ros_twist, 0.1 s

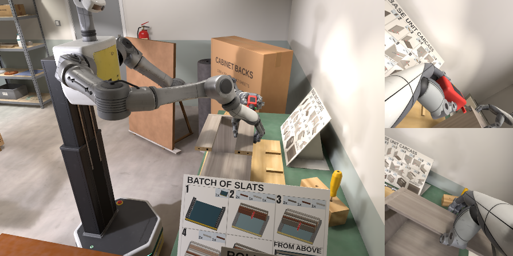R 792 -256 1011, -6 20 -98, 100 -2 -7, 53, tips 13 17 134, 24 86 135, 6 87 135, -11 87 131. L 810 87 1006, 0 -100 6, -100 0 2, 35, tips 14 -25 133, 27 -77 136, 5 -76 135, -11 -65 130. Base. Camera 798 -1183 1509, -20 87 -45, 98 21 -3

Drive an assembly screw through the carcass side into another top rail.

right_twist: {linear: {x: 0.000, y: 0.000, z: 0.000}, angular: {x: 0.00, y: 0.00, z: 0.00}}
right_gripper: {position: 0.038}
right_thumb: {thumb_x: 0.000, thumb_y: 0.000, thumb_z: 0.000}
right_index: {index_x: 0.000, index_y: 0.000, index_z: 0.000}
right_middle: {middle_x: 0.000, middle_y: 0.000, middle_z: 0.000}
right_ring: {ring_x: 0.000, ring_y: 0.000, ring_z: 0.000}
left_twist: {linear: {x: 0.000, y: 0.000, z: 0.000}, angular: {x: 0.00, y: 0.00, z: 0.00}}
left_gripper: {position: 0.020}
left_thumb: {thumb_x: 0.000, thumb_y: 0.000, thumb_z: 0.000}
left_index: {index_x: 0.000, index_y: 0.000, index_z: 0.000}
left_middle: {middle_x: 0.000, middle_y: 0.000, middle_z: 0.000}
left_ring: {ring_x: 0.002, ring_y: -0.011, ring_z: 0.005}
cmd_vel: {linear: {x: 0.000, y: 0.000}, angular: {z: 0.00}}
